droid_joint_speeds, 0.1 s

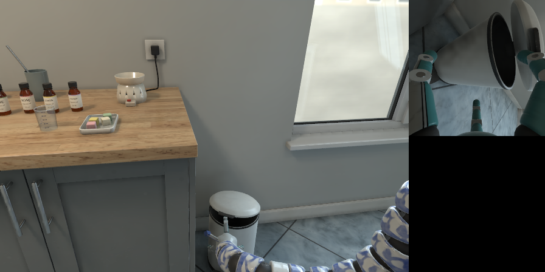R joints -25 3 -2 21 -63 -29 140, 698 -223 325, 44 -74 -51, -58 -66 47, 142, tips 0 -85 145, 73 39 139, -71 39 148. Torso joints 221. Camera 283 560 1226, 52 -75 -42, -82 -58 2

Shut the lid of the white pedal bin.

[-0.06, 0.03, 0.02, -0.11, -0.12, 0.04, 0.38, 0.00, 0.000, 0.000, 0.000, -0.010, -0.010, 0.002, 0.000, 0.000, 0.000, 0.000]
